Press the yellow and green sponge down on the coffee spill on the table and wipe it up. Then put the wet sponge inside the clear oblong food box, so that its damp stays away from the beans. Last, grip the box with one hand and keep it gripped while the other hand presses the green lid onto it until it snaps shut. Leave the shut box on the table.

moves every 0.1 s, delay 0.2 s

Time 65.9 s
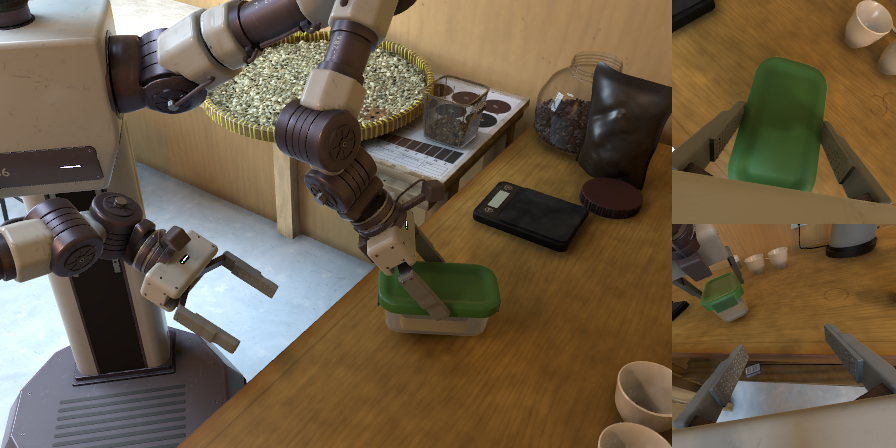C537 R475667419585541466463500407104e370630389 L542665434561579498497500400097e514562467

L526499541500489499500e508507534
L520503534500491499500
L512506523500494499500
L506510513
L502512505
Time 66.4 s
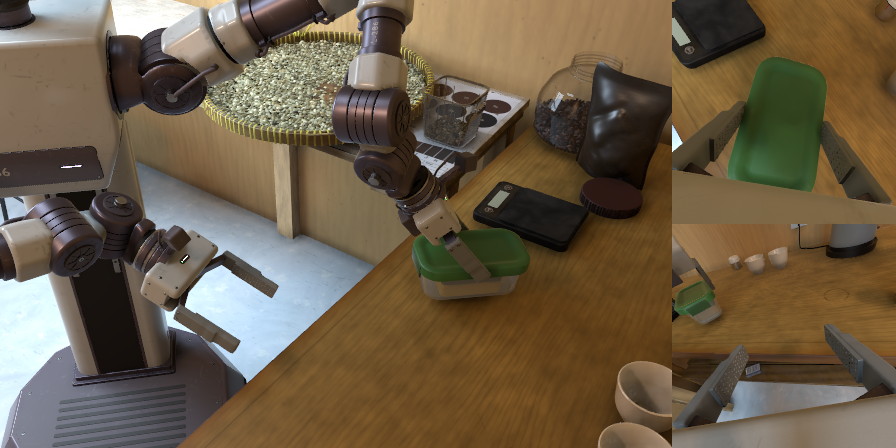C537 R475667419585541466463500407104e370631388 L555667454561579509515499401097e518565486

L500508502
L499501500500500500500
hold
hold
L499500501500500500510
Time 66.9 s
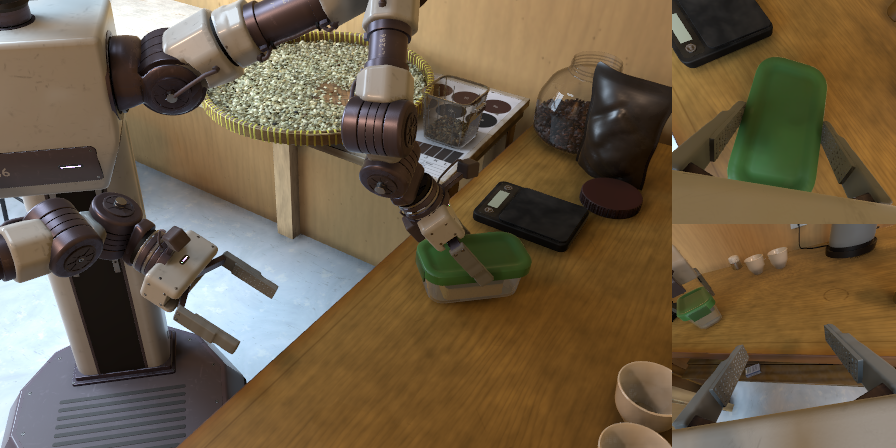C537 R475667418585541466463500407104e370631388 L557671456561579510517500401097e520569487

hold
L499499501
hold
L499497501
L499492501
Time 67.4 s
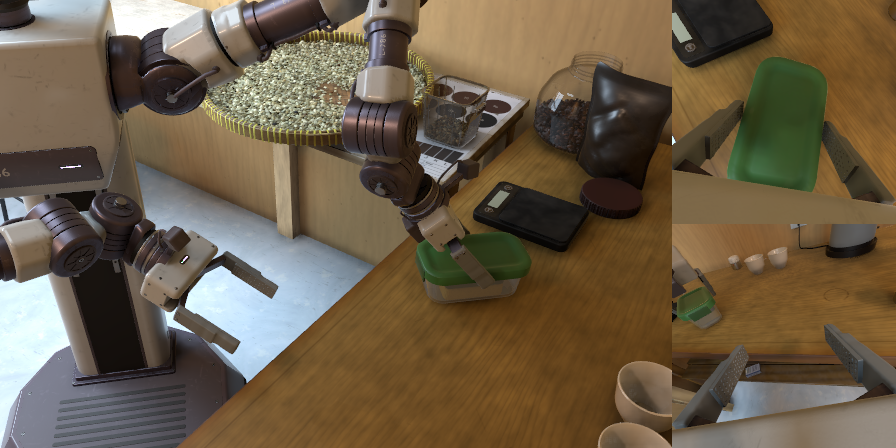C537 R475667418585541466463500407104e370631388 L557671456561579510517500401104e520569487

L499484500
L502472499
L506464498
L514463496
L520468495
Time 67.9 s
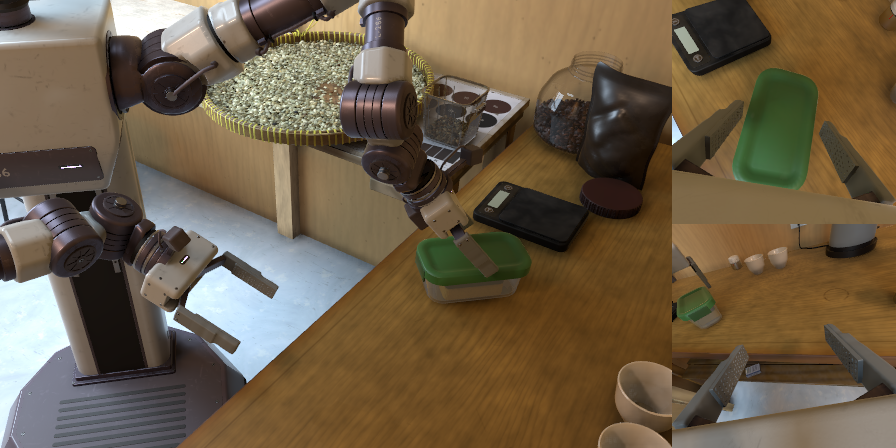C537 R475667418585541466463500407104e370631388 L558663456561579510517500401104e518564489

L520475495
L514483497
L506491498
hold
hold
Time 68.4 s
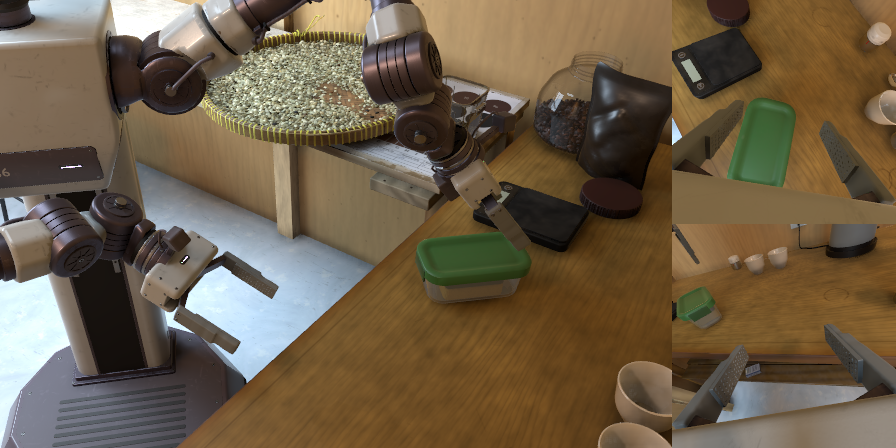C537 R475667418585541466463500407104e370631388 L566650453561579511517500401104e513558493

L499499501
hold
hold
hold
hold
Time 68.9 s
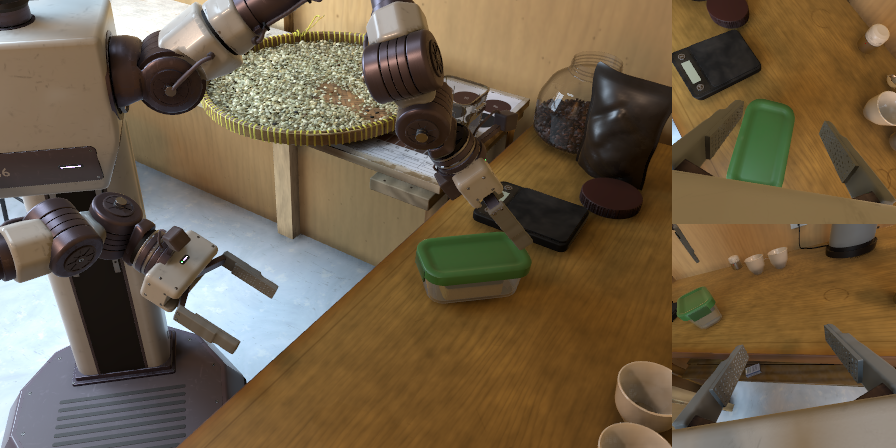C537 R475667418585541466463500407104e370631388 L566650453561579510517500401104e513557493

hold
hold
hold
hold
hold
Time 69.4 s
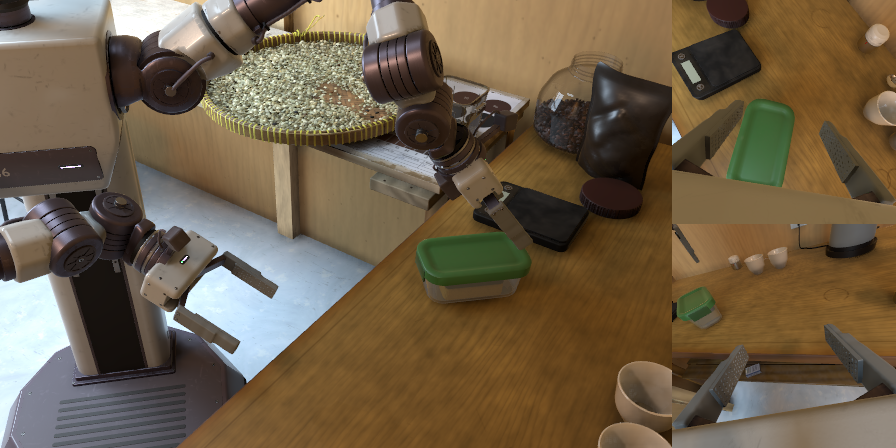C537 R475667418585541466463500407104e370631388 L566650453561579510517500401104e513557493

hold
hold
hold
hold
